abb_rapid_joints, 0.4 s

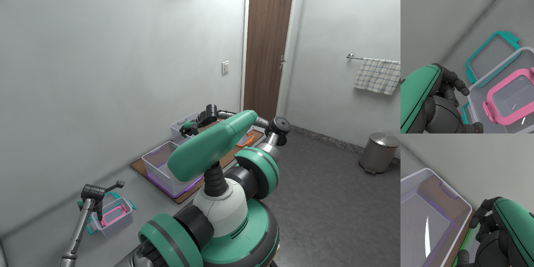R joints 117 83 -79 132 80 -74 42, 460 -242 244, 13 3 -99, 98 17 14, 22, tips 17 21 107, 17 73 108, 6 43 74, -10 41 66, -21 40 60. L joints 57 66 -37 125 52 -87 40, 505 266 117, 0 14 -99, -100 6 1, 30, tips 15 -16 125, 15 -78 126, 6 -43 74, -10 -40 66, -21 -39 59. Torso joints 194. Base. Camera -251 354 866, 61 -58 -54, -71 -70 -6
T_ROB_R: MoveAbsJ [116.9,82.7,-79.2,131.9,80.3,-74.4,42.4], vmax, fine, tool0;
T_ROB_R: g_MoveTo 21.6;
T_ROB_R: Set_thumb [16.8,21.3,106.5];
T_ROB_R: Set_index [17.0,72.6,107.9];
T_ROB_R: Set_middle [6.3,43.2,73.9];
T_ROB_R: Set_ring [-9.6,40.7,66.1];
T_ROB_R: Set_little [-21.0,39.5,59.6];
T_ROB_L: MoveAbsJ [57.5,65.9,-37.5,124.8,52.4,-86.8,39.8], vmax, fine, tool0;
T_ROB_L: g_MoveTo 29.7;
T_ROB_L: Set_thumb [15.3,-15.8,124.5];
T_ROB_L: Set_index [15.3,-77.8,125.5];
T_ROB_L: Set_middle [6.3,-43.2,73.9];
T_ROB_L: Set_ring [-9.9,-40.2,66.0];
T_ROB_L: Set_little [-21.3,-38.5,59.1];
Set_torso [193.7];
Set_base [0.0,0.0,0.0];

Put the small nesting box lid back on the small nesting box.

T_ROB_R: g_MoveTo 21.9;
T_ROB_R: Set_thumb [16.8,21.4,106.4];
T_ROB_R: Set_index [17.0,72.5,107.9];
T_ROB_R: Set_middle [6.3,43.2,74.0];
T_ROB_R: Set_ring [-9.6,40.7,65.5];
T_ROB_R: Set_little [-20.8,39.5,59.7];
T_ROB_L: MoveAbsJ [58.9,65.3,-36.9,124.5,53.4,-88.4,39.2], vmax, fine, tool0;
T_ROB_L: g_MoveTo 29.5;
T_ROB_L: Set_thumb [15.2,-16.0,124.5];
T_ROB_L: Set_index [14.8,-77.9,125.5];
T_ROB_L: Set_middle [6.3,-43.4,73.8];
T_ROB_L: Set_little [-21.2,-38.4,59.2];
Set_base [0.0,-0.2,0.0];
